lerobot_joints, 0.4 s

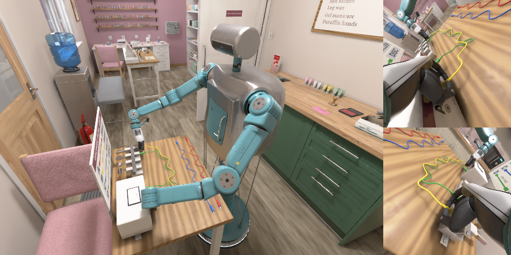R joints 48 28 -43 49 86 -75 -91, 507 -246 858, 2 0 -100, 0 100 0, 0, tips 20 38 104, 19 57 107, 7 45 63. L joints 45 24 -39 55 78 -74 -84, 508 191 860, 5 0 -100, 1 100 0, 0, tips 19 -37 106, 19 -57 107, 6 -45 63. Torso joints 405. Base. Camera 518 741 1640, -28 -79 -55, -94 33 0
{"right_j1.pos": 48.5, "right_j2.pos": 28.3, "right_j3.pos": -43.0, "right_j4.pos": 48.6, "right_j5.pos": 85.8, "right_j6.pos": -75.4, "right_j7.pos": -91.4, "right_grip.pos": 0, "right_thumb_x.pos": 20.0, "right_thumb_y.pos": 37.7, "right_thumb_z.pos": 104.5, "right_index_x.pos": 19.4, "right_index_y.pos": 57.4, "right_index_z.pos": 106.7, "right_middle_x.pos": 6.7, "right_middle_y.pos": 45.3, "right_middle_z.pos": 62.9, "left_j1.pos": 45.4, "left_j2.pos": 23.8, "left_j3.pos": -39.4, "left_j4.pos": 55.3, "left_j5.pos": 78.1, "left_j6.pos": -74.2, "left_j7.pos": -84.5, "left_grip.pos": 0, "left_thumb_x.pos": 19.5, "left_thumb_y.pos": -36.9, "left_thumb_z.pos": 105.8, "left_index_x.pos": 18.9, "left_index_y.pos": -57.0, "left_index_z.pos": 106.8, "left_middle_x.pos": 6.5, "left_middle_y.pos": -44.7, "left_middle_z.pos": 63.0, "t1.pos": 405.1, "forward.pos": 0.0, "left.pos": 0.0, "turn_left.pos": 0.0}

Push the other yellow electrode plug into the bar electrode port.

{"right_j1.pos": 49.1, "right_j2.pos": 28.0, "right_j3.pos": -42.8, "right_j4.pos": 47.4, "right_j5.pos": 85.8, "right_j6.pos": -75.2, "right_j7.pos": -91.9, "right_grip.pos": 0, "right_thumb_x.pos": 20.0, "right_thumb_y.pos": 53.1, "right_thumb_z.pos": 95.0, "right_index_x.pos": 21.7, "right_index_y.pos": 41.1, "right_index_z.pos": 96.6, "right_middle_x.pos": 6.7, "right_middle_y.pos": 45.4, "right_middle_z.pos": 63.0, "left_j1.pos": 46.0, "left_j2.pos": 23.6, "left_j3.pos": -39.2, "left_j4.pos": 54.4, "left_j5.pos": 78.1, "left_j6.pos": -74.0, "left_j7.pos": -84.8, "left_grip.pos": 0, "left_thumb_x.pos": 20.0, "left_thumb_y.pos": -52.3, "left_thumb_z.pos": 98.0, "left_index_x.pos": 22.6, "left_index_y.pos": -40.0, "left_index_z.pos": 94.0, "left_middle_x.pos": 6.5, "left_middle_y.pos": -44.7, "left_middle_z.pos": 63.0, "t1.pos": 405.2, "forward.pos": -0.1, "left.pos": 0.0, "turn_left.pos": 0.0}
